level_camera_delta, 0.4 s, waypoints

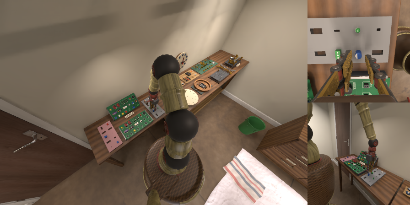R -1 886 572, 0 100 0, 64 0 -77, 30. Base. Camera 959, 0 81 59, 100 0 0

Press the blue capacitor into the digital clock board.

R501501501501502500500 B500500500
